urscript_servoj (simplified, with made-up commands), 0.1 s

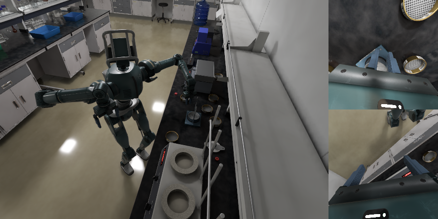R joints 6 114 27 126 -51 100 -135, 273 -314 343, 0 0 -100, 0 100 0, 110. L joints 95 85 -105 117 85 -78 11, 368 390 95, 6 -1 -100, 38 93 1, 24. Torso joints 427. Base. Camera 938 -614 1070, -47 56 -69, 74 67 4
right: servoj([0.1042, 1.9858, 0.4765, 2.2041, -0.8826, 1.7449, -2.3633])
right: rq_move(0)
left: servoj([1.6574, 1.4828, -1.8287, 2.0481, 1.4776, -1.3592, 0.1858])
left: rq_move(198)
set_torso([0.427])
set_base([0.000, 0.000, 0.0000])

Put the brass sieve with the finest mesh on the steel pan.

right: servoj([0.1037, 1.9866, 0.4768, 2.2042, -0.8829, 1.7443, -2.3633])
left: servoj([1.6296, 1.4735, -1.8161, 1.8672, 1.5122, -1.3491, 0.0375])
set_base([0.000, 0.000, -0.0001])
